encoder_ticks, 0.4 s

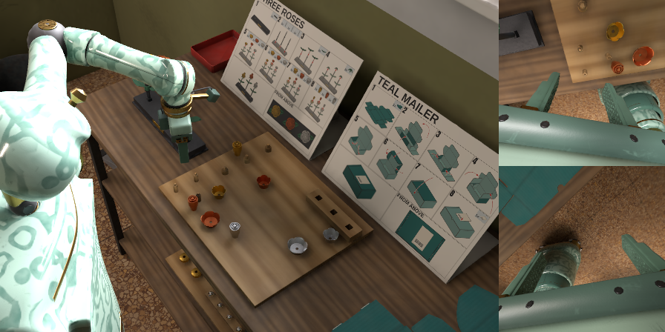R joints 95 57 -78 91 131 -123 77, 521 -355 226, 0 0 -100, 0 -100 0, 110. L joints 100 99 -99 131 116 -102 66, 313 426 149, 0 1 -100, 3 -100 -1, 63. Torso joints 296. Base. Camera 312 -566 1127, 11 67 -73, 99 -17 -1
3132,2700,1164,3089,3539,645,2920,110,3181,3171,927,3542,3366,889,2802,63,296,0,0,2048

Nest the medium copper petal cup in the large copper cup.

3133,2701,1165,3089,3540,644,2920,110,3119,2976,859,3558,3217,1007,2861,63,295,0,0,2048
